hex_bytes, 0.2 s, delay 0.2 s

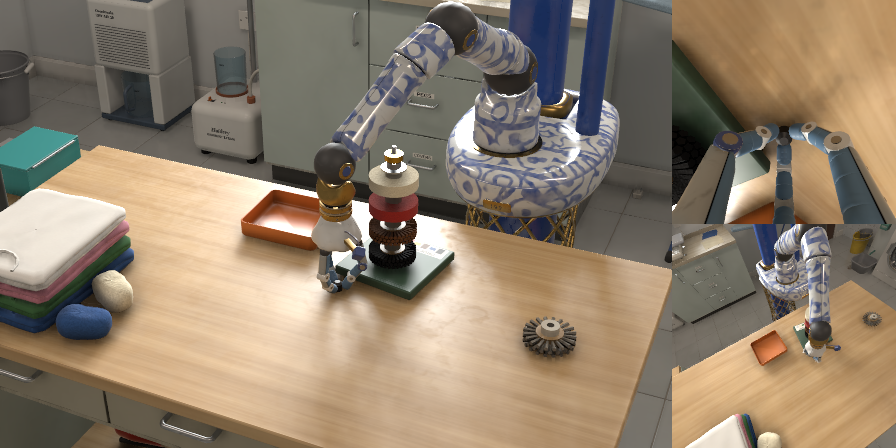R -17 1088 1595, 0 100 1, -100 0 6, 15, tips 0 -15 147, 13 8 147, -14 8 146. Base. Camera 1105, -1 52 86, 100 2 0

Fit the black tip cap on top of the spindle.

8028017BA800800800FFC800800800800800800800800800800800800
